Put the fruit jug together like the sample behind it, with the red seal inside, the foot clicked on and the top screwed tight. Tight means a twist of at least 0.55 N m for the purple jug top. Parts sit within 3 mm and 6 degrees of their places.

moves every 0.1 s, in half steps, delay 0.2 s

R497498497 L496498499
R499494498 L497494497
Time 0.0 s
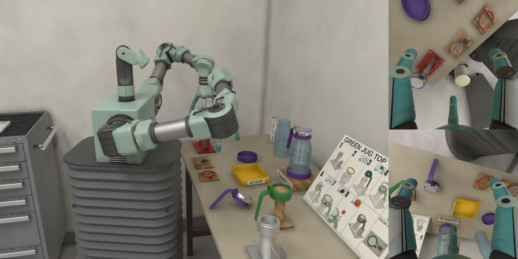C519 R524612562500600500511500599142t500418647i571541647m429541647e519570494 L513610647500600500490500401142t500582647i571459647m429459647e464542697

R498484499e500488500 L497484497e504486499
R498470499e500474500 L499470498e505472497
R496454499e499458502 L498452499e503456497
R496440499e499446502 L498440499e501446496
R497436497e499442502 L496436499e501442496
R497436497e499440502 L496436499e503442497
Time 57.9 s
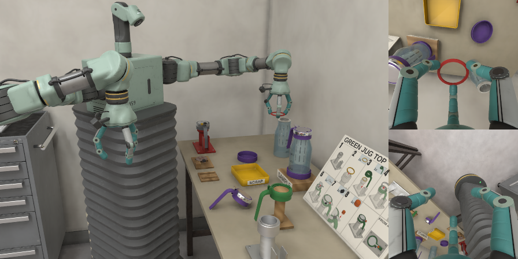C519 R450588472500600500443500582078t500453646i541524646m460524646e383548458 L598602630499600500420500560058t500537647i532482646m467481646e547556679

L562500635501466498500
L556510625501472498500
L547524608502478499500
L534540581502486499500
L523552555
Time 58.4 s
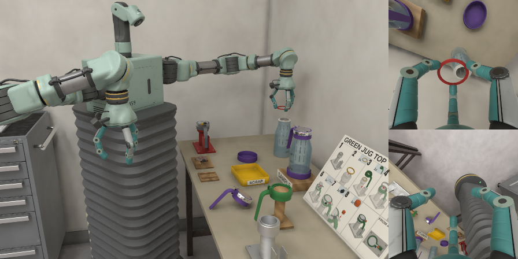C519 R450587472500600500443500582078t500453646i541524646m460524646e383548458 L611604657500600499408500540058t500537647i532482646m467481646e545556681

L512548531
L504538516
L498522506
hold
hold
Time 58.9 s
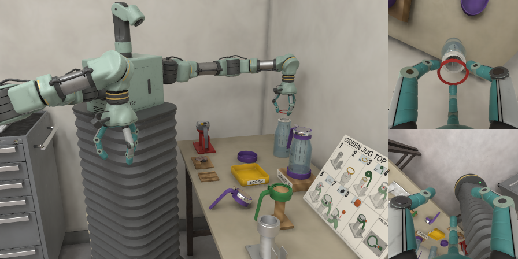C519 R450588472500600500443500582078t500453646i541524646m460524646e383548458 L615612666500600500407500536058t500537647i532482646m467481646e546558680

hold
hold
hold
L496496499
L495496496
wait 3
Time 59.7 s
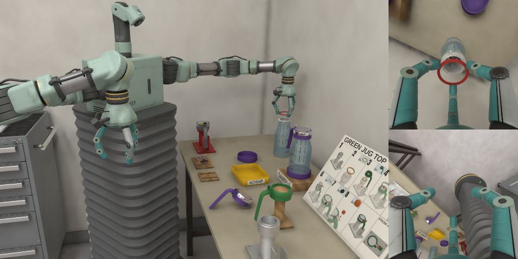C519 R450587472500600500443500582078t500453646i541524646m460524646e383548458 L615614666500600500407500536058t500537647i532482646m467481646e546559681

L496504501m513510496
L494512500498500501500
L494524500
L494532500
L496534501
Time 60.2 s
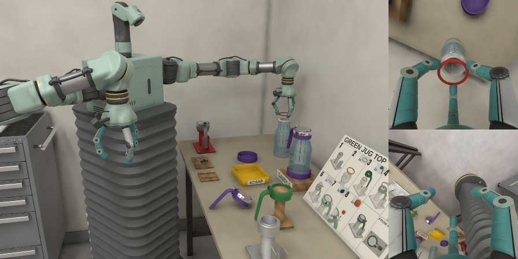C519 R450588472500600500443500582078t500453646i541524646m460524646e383548458 L615615666500600500407500536058t500537647i532482646m467481646e546559681

L496528501
L496518499
L496510499
hold
hold
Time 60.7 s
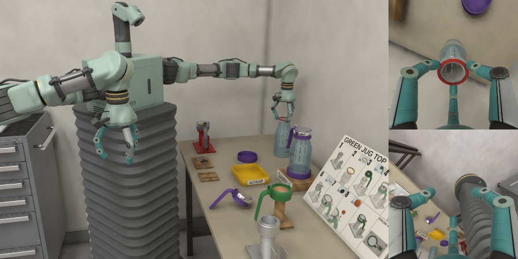C519 R450588472500600500443500582078t500453646i541524646m460524646e383548458 L614621666500600499407500536058t500537647i532482646m467481646e545562681

hold
Lt500494498i493503498m507504498
L498496501t500501500i499500500m501500500
L498494501t500502500i501499500m499499500
L498492501t500503500i503499500m498499500
L496486499t500503500i503498500m497498500
L495476496t500508500i507496500m493496500
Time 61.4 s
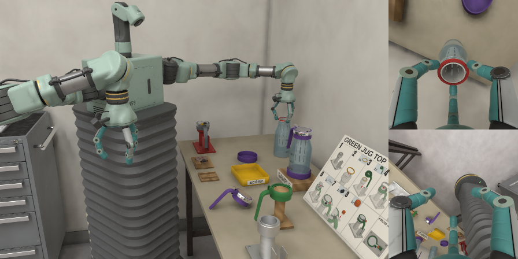C519 R450588472500600500443500582078t500453646i541524646m460524646e383548458 L615622666500600499407500536063t500539647i534481647m465480646e545562681

L489462486499508502500t500514500i512493500m488493500
L482452470499518504500m490494500
L471448443498534508500
L458448416497548510500
L448452395494560513500
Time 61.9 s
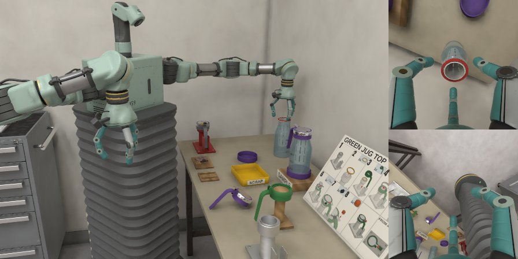C519 R450587472500600500443500582078t500453646i541524646m460524646e383548458 L613615662498600499410499544090t500553647i546474647m454474647e545560681

L440458380492568514500
L438460373489574516500
L435462370487576515500
L435466370485576514500
L435470370485576514500
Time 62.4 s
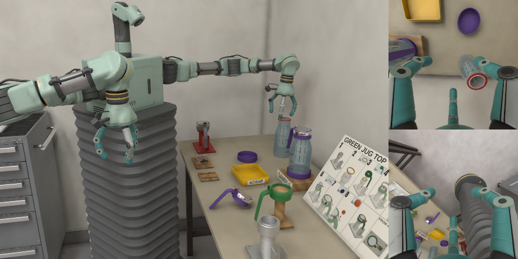C519 R450588472500600500443500582078t500453646i541524646m460524646e383548458 L603608641489599497435495576091t500554647i547473647m454473646e547558678

L435478368483574516500
L433484367481574515500
L433490367477574514500
L433494367475574513500
L435500368473574513500
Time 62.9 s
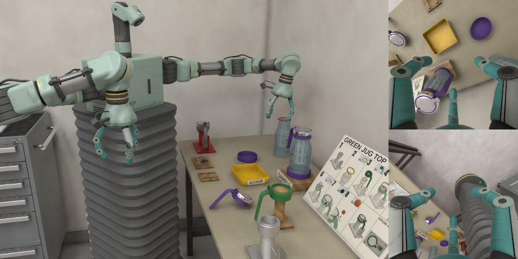C519 R450588472500600500443500582078t500453646i541524646m460524646e383548458 L590603615477597495482501598091t500554647i547473647m454473646e553556667

L437508370473572513500
L439526377471572512500
L443544385469570512500
L446568394467570511500
L449584399466570511500
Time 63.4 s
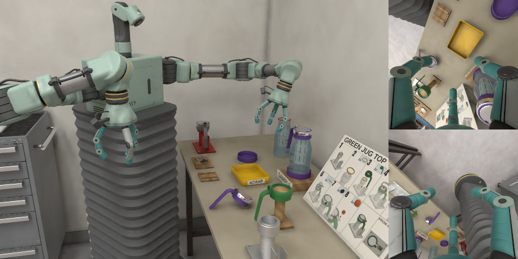C519 R450588471500600500443500582078t500453646i541524646m460524646e383548458 L577605588465593493532519593091t500554647i547473647m454473646e557558652

L452596404464568510500
L453602406462568509500
L453604406460566509500
L453604406460564509500
L453604406462558507500
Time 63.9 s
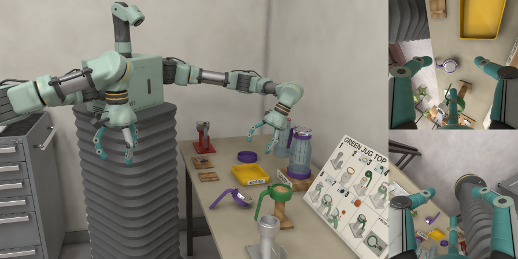C519 R450588471500600500443500582078t500453646i541524646m460524646e383548458 L567623568454588491568542560091t500554647i547473647m454473646e558569636

L454602411467550505500
L456596418474536503500
L461582428483524501500
L470560447489512501500
L479540465
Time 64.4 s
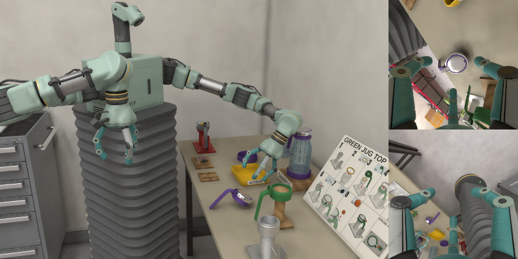C519 R450588471500600500443500582078t500453646i541524646m460524646e383548458 L558644550445583489580555522091t500554647i547473647m454473646e554582617

hold
hold
hold
hold
hold
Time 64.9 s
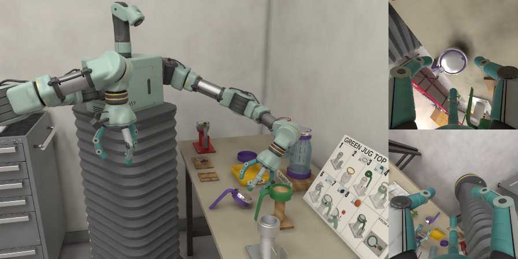C519 R450588471500600500443500582078t500453646i541524646m460524646e383548458 L555651543445583489581556517091t500554647i547473647m454473646e551587609

hold
hold
L498498506
L500498506
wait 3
L491504502t500499500i499500500m501501500
L485514502500502500500t500495500i494503500m506503500
L473530500t500499500i499500500m501500500
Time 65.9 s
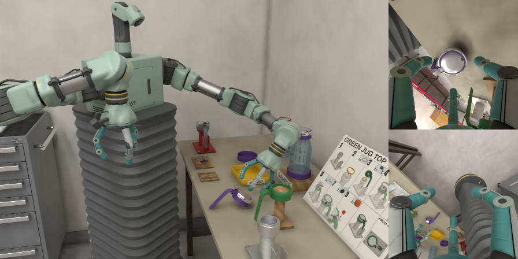C519 R450588471500600500443500582078t500453646i541524646m460524646e383548458 L555651544445583489581556517091t500554647i547473647m454473646e551587609

L463542497t500496500i495503500m505503500
L462546495t500501500i502499500m498499500
L464544495498500499500
L474532496i502499500
L481520501
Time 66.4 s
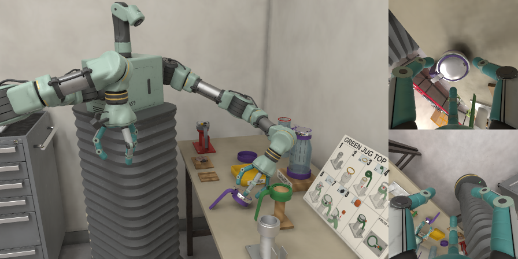C519 R450588471500600500443500582078t500453646i541524646m460524646e383548458 L550658543445583489581556517084t500551647i543475647m457475647e548592609

L491508502
hold
hold
hold
Lt500496500i496502500m504502500
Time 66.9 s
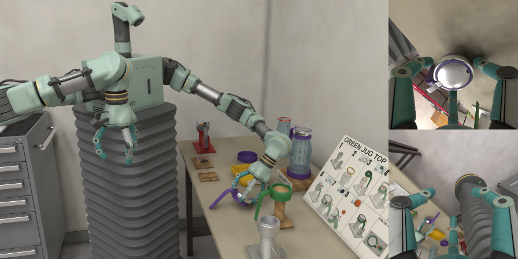C519 R450588471500600500443500582078t500453646i541524646m460524646e383548458 L547662542445583489581556516087t500552647i545474647m455474647e547594609

Lt500495500m504503500
Lt500495500i496502500m504503500
Lt500495500i496503500m504503500
Lt500495500i496503500m504502500
Lt500495500i496503500m504502500
Lt500495500i496502500m504502500
Lt500496499i495503499m505503499
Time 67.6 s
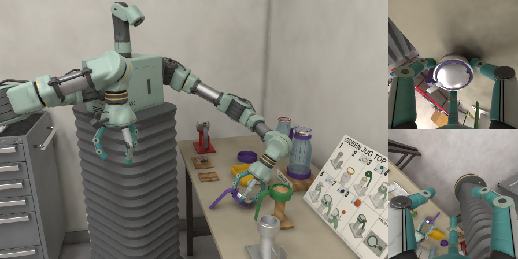C519 R450588471500600500443500582078t500453646i541524646m460524646e383548458 L547662542445583489581556516075t500545647i539477647m460477647e547594609

Lt500487497i483510496m517510496
Lt500478493i472516490m528516490
Lt500475492i469518488m531518488
hold
Lt500476493
L498490501i469517488
L499482504m530519488
L499466504
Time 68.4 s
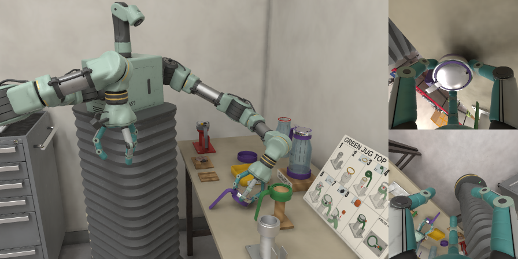C519 R450588471500600500443500582078t500453646i541524646m460524646e383548458 L547662542445583489581556516068t500541646i537479646m463478646e547594609

L500450506502498499500
L501434517507492498500
L504422535511482497500
L509412559520470496500
L513408581528456496500
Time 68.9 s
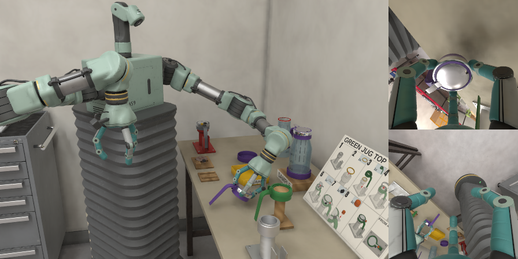C519 R450588471500600500443500582078t500453646i541524646m460524646e383548458 L547655543446583489581555518068t500541646i536479646m463478646e550591612

L518404599533446493500
L519404612538438493500
L519402616538436493500
L519402616538432493500
L519404616536432492500
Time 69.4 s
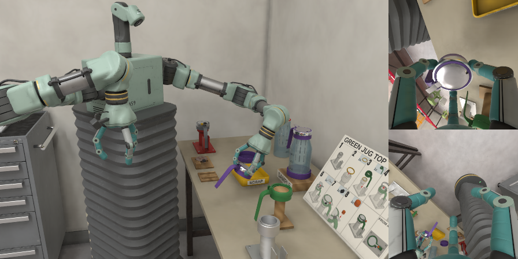C519 R450588471500600500443500582078t500453646i541524646m460524646e383548458 L551638558453587490573546551068t500541646i536479646m463478646e555582631

L519404616534430491500
L521410619534430491500
L526416621533430489500
L534432623530430490500
L544450624528428490500
